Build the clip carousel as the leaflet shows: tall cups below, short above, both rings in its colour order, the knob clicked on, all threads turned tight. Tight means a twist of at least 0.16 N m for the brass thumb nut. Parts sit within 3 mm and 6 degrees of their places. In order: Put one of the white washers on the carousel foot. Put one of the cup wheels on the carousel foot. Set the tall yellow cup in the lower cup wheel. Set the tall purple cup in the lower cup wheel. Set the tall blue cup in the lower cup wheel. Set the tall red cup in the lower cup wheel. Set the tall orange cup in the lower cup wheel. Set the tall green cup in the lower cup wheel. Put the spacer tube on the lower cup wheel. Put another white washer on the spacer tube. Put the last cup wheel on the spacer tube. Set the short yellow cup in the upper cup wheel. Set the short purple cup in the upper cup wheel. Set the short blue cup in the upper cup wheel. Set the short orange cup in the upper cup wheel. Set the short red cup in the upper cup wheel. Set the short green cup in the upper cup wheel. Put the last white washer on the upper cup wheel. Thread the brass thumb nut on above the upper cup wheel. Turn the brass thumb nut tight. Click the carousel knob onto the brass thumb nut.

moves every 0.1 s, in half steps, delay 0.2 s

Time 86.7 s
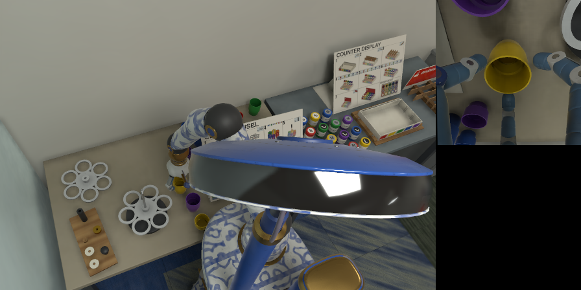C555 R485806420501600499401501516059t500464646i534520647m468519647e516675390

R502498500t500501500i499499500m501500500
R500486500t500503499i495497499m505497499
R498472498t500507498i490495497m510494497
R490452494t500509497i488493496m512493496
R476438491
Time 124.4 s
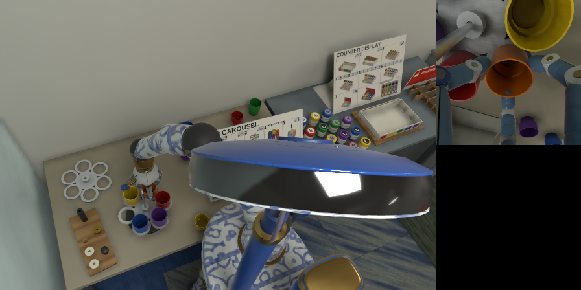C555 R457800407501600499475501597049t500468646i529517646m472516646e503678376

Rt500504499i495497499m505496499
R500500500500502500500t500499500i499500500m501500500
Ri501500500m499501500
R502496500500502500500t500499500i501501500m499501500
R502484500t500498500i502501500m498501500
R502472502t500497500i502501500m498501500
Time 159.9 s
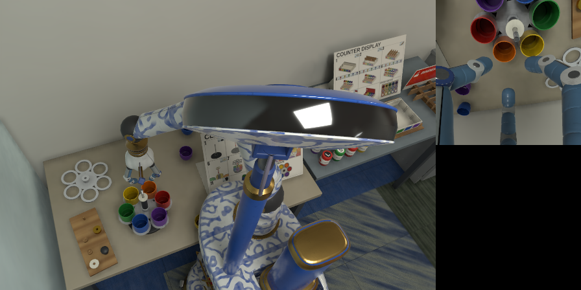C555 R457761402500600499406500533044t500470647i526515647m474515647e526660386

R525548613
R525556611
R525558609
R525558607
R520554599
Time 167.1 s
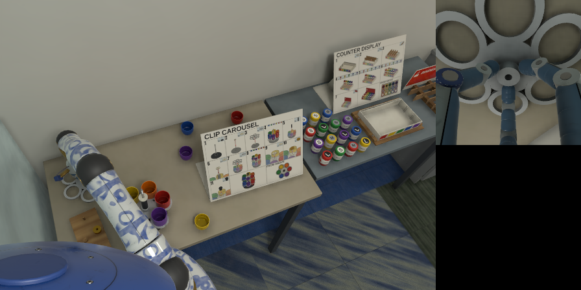C555 R390818427500600499462501593026t500480647i519511647m481511647e433712373

Rt500509496i490494494m510494494
Rt500516493i482490490m518490490
Rt500519490i478488486m522487486
Rt500518491
Rt500515493i481490489m519489489
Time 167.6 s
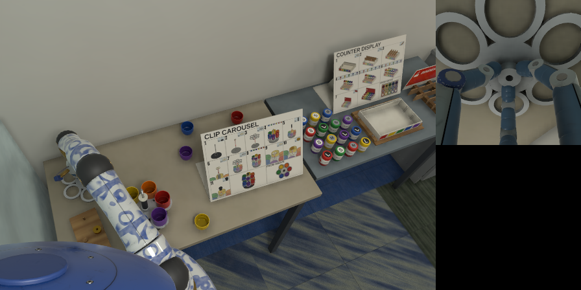C555 R390818427500600499463501593021t500483646i516509647m483510647e432712373

Rt500512495i485491492m515491492
hold
R502498500i485492492
R504486498
R510472496502502500500
R528454493502504500500
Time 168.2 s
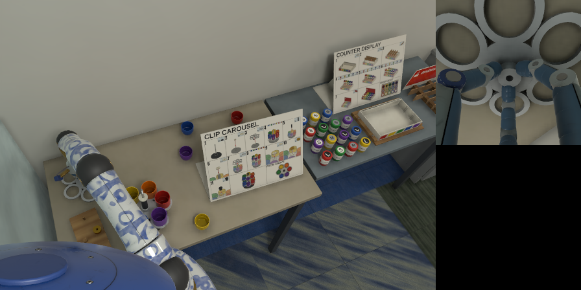C555 R390818426500600499463501593021t500483647i516509647m483510646e432712373

R546442488500506500500
R561430483498510500500t500514493i482491490m517489490
R567422483498512500500t500516492i480490488m519488488
R571416485498512500500t500517491i478488487m521487487
R572414487498514498500i479488487m522487487
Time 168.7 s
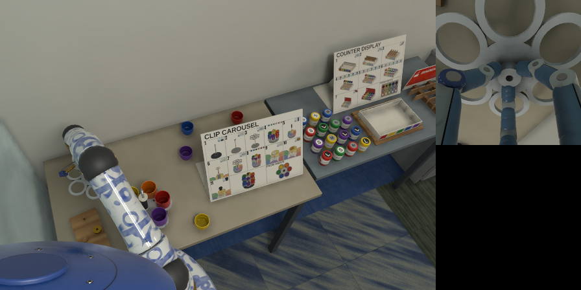C555 R401804424499600500469500595021t500483646i516509646m483510646e438697369

R570412489498514498500
R568410489500516498500
R568412487500518498500
R569412485498520498500
R573418479498520498500
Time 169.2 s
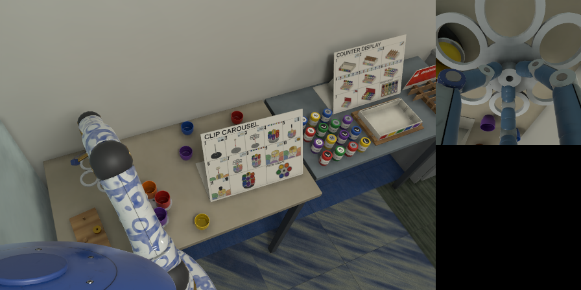C555 R418782420499600500481500598020t500483646i516509646m483510646e451678360

R577426471498520498500
R580436461498518498500
R584444452498518498500
R588456446498516500500
R586466440498514500500
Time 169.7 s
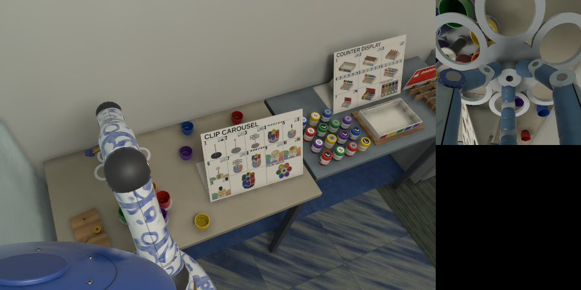C555 R438762413499600500498500600020t500483646i516509646m483510646e464664346

R584476440498514498500
R576484445498512498500
R560492457498508498500
R541498470
R521502485
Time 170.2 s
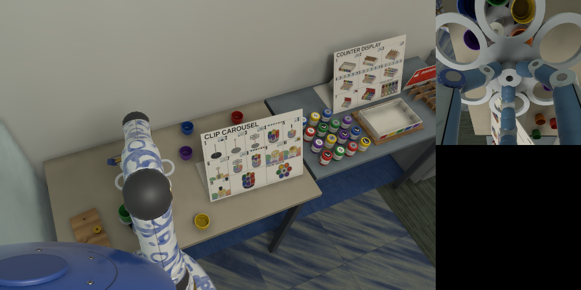C555 R459756398499600500510500599020t500483646i516509646m483510646e477656329

hold
hold
R500498500
hold
hold
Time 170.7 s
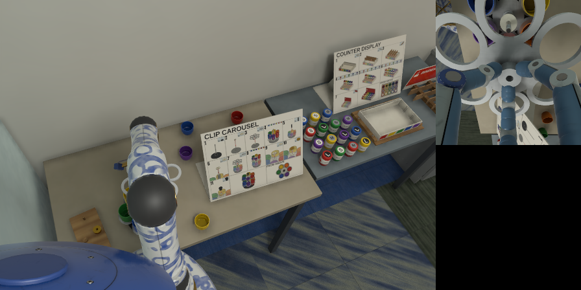C555 R463756395500600499511501599020t500483646i516509646m483510646e479655325

R490504496500502500500
R480508491500502498500
R469512485
R467518483
R469522485
R476522489
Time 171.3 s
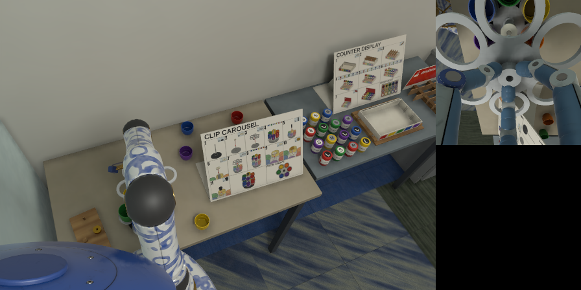C555 R459758393501600499512501599020t500483646i516509646m483510646e479655325

R486520493
R494518496
R498514498
R500512500
R500510500
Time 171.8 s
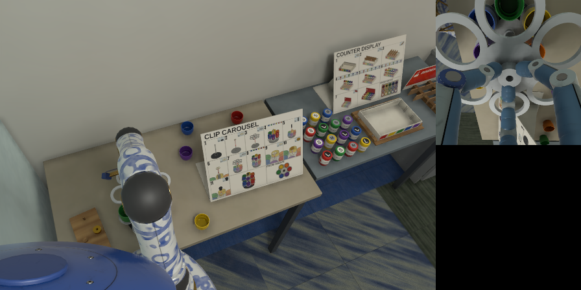C555 R454764391501600499512501599020t500483646i516509646m483510646e476656327

R500508500
R500506500
R500506500
hold
hold
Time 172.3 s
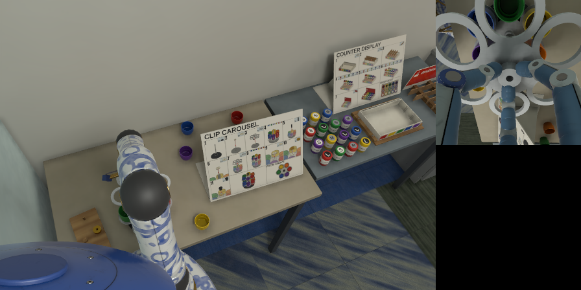C555 R454766391501600499512501599020t500483646i516509646m483510646e476656328

hold
hold
R502510500
R502520500
R500524500
R500522500
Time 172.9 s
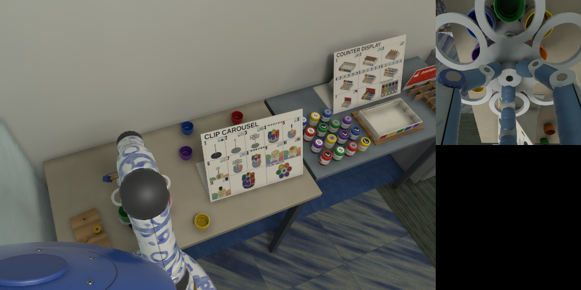C555 R454768391501600499512501599020t500483646i516509646m483510646e475656329

R500518498
R500512500
R502506500
R502504502t500516492i478489487m522487486
R500502500
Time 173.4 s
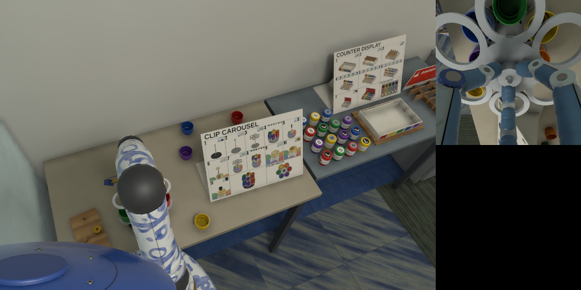C555 R454773391501600499512501599020t500483646i516509646m483510646e473657332

R498500500
R498500498
R500502498
R502512500
R502522500
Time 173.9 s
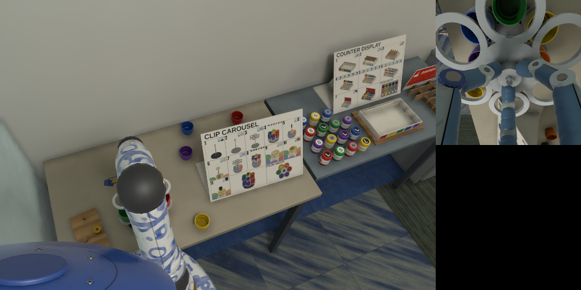C555 R454774391501600499512501599020t500483646i516509646m483510646e473657333

R500526502
R500524500
R500514500
hold
hold
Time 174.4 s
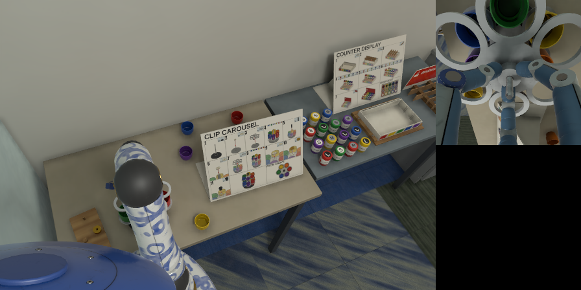C555 R454779391501600499512501599020t500483646i516509646m483510646e471659336

R500500500t500512494i483491491m517490490
R500500500500502500500t500504498i494497497m506496497
Rt500499500i501500500m499500500
R500496500500502500500t500499500i501501500m499501500
R500484500t500499500i501501500m499501500
R502466500t500498500i501501500m499501500
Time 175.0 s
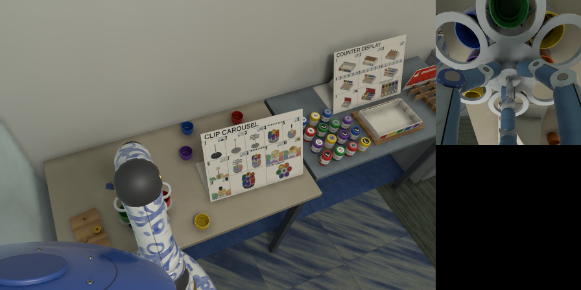C555 R454780391501600499513501599023t500482646i517510647m482510647e471659336

R502448498t500494500i504502500m496502500
R502440500t500489500i509505500m491505500
R508448502t500485500i513507500m487507500
R520464505t500483500i515509500m485509500
R545478512i512507500
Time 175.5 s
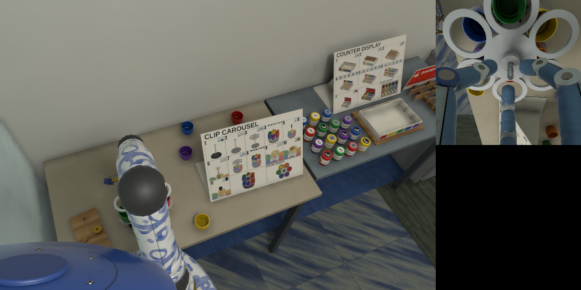C555 R454770391501600499513500599035t500475647i522513647m477513647e475657330

R569490517t500493500
R593504520
R609518517500500500500
R612538509
R608558499500498500500
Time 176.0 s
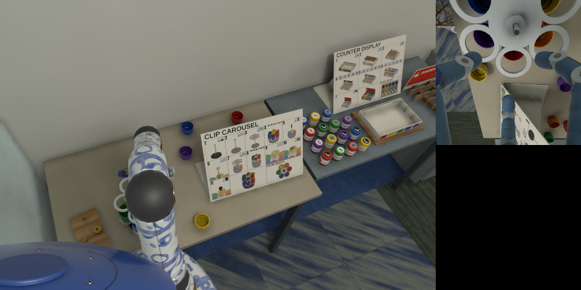C555 R468765394500600499513501599070t500457647i537522647m463522647e479656328

R593576486
R581590475
R567600465
R554604462
R544596462
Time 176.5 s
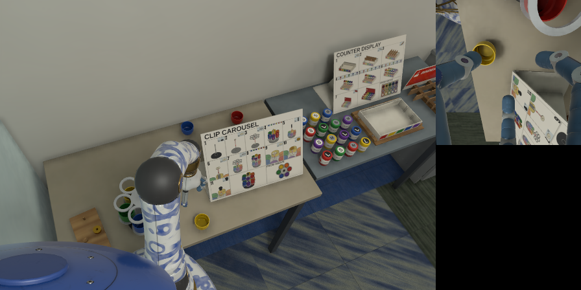C555 R495781393499600499512501599070t500457647i537522647m462522647e482659339

R537584466502498498500
R527564475
R517544483
R508522494
hold
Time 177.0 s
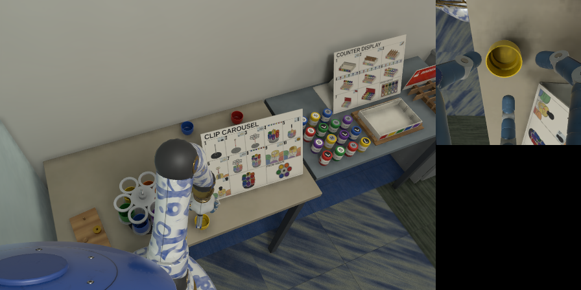C555 R506805384500600499511501599070t500457647i537522647m462522647e490667356

R500500500
hold
hold
hold
R498516500t500505500i495497500m505497500
R498532500
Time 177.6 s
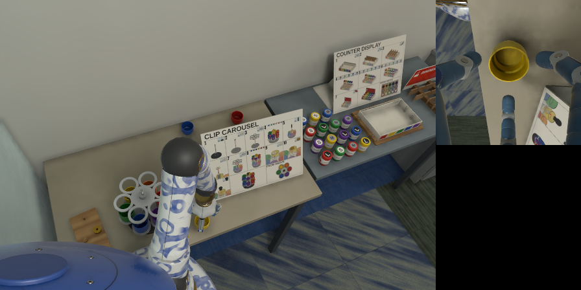C555 R507807383500600500511500599070t500457647i537522647m462522647e492669358

R500536500500498502500t500505500m505497500
R500528500t500505500i495497500m505497500
R500516500t500505500i495497500m505497500
R500506500t500505500i495497500m505497500
R500502500500502500500t500505500i495497500m505497500
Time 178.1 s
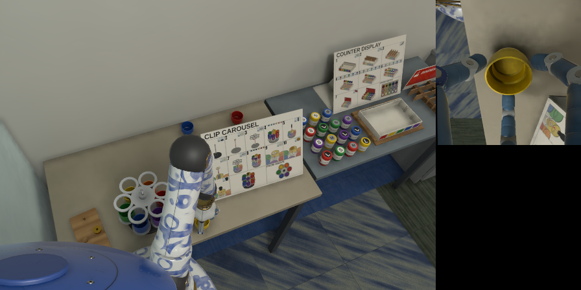C555 R507815383499600500511500599056t500464647i531518647m469518647e496673363

R500498500t500503499i496498499m504498499
R500486500t500506498i492495497m508495497
R498472502t500509497i488493495m512493495
R490450506
R483430515500498500500
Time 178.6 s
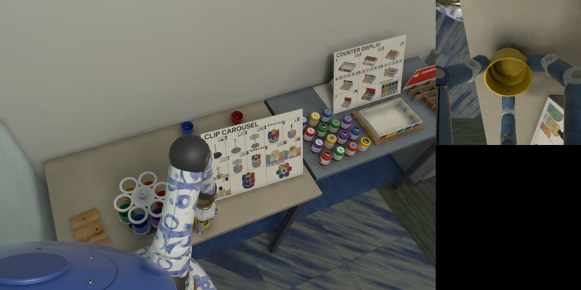C555 R507813383499600500511501599050t500467647i529517647m471516647e496673363

R473410523500496500500
R465398531500494500500
R456394538500494500500
R448394540498492498500
R440398543498492498500
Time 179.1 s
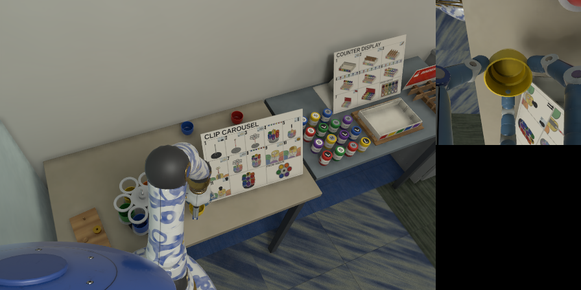C555 R500791389499600500508500600050t500467647i528516646m472516646e485662348

R430404545498492500500
R418416545500490502500
R408426544500488502500
R395446536498488500500
R383468527498488500500
